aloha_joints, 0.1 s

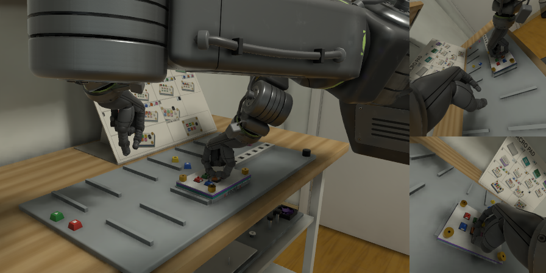R joints 103 -4 -121 118 55 -81 145, 381 69 41, 3 9 -100, 98 -19 1, 0, tips 14 34 90, 17 45 92, 6 36 55, -8 34 49, -17 32 45. L joints 114 73 -119 114 117 -51 -42, 446 244 141, 0 0 -100, -33 95 0, 9, tips 13 -24 105, 13 -55 105, 5 -36 63, -8 -34 56, -18 -33 50. Torso joints 669. Base. Camera -41 673 361, 58 -76 -30, -79 -61 3
[1.981, 1.274, -2.083, 1.988, 2.050, -0.889, -0.739, 0.12, 0.013, -0.024, 0.105, 0.013, -0.055, 0.105, 0.005, -0.036, 0.063, -0.008, -0.034, 0.056, -0.018, -0.033, 0.050, 1.790, -0.070, -2.117, 2.063, 0.963, -1.415, 2.525, 0.00, 0.014, 0.034, 0.090, 0.017, 0.045, 0.092, 0.006, 0.036, 0.055, -0.008, 0.034, 0.049, -0.017, 0.032, 0.045, 0.669, 0.000, 0.000, 0.000]

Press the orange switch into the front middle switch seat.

[1.981, 1.274, -2.082, 1.988, 2.051, -0.889, -0.739, 0.11, 0.013, -0.023, 0.105, 0.013, -0.055, 0.105, 0.005, -0.036, 0.063, -0.008, -0.034, 0.055, -0.017, -0.033, 0.050, 1.792, -0.069, -2.114, 2.063, 0.966, -1.414, 2.521, 0.00, 0.015, 0.039, 0.087, 0.017, 0.039, 0.088, 0.006, 0.036, 0.055, -0.008, 0.034, 0.049, -0.017, 0.032, 0.046, 0.669, 0.000, 0.000, 0.000]
